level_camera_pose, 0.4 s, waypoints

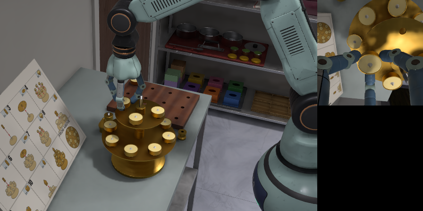R -56 692 1016, 1 100 0, 79 0 -61, 34, tips 0 -25 146, 22 12 146, -22 12 146. Base. Camera 901, 3 57 82, 100 -6 0
R486673504501600500579500439034t500500500i500500500m500500500 B500500500

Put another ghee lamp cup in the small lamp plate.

R486676504501600500578499438020t500506498i492495497m509495497
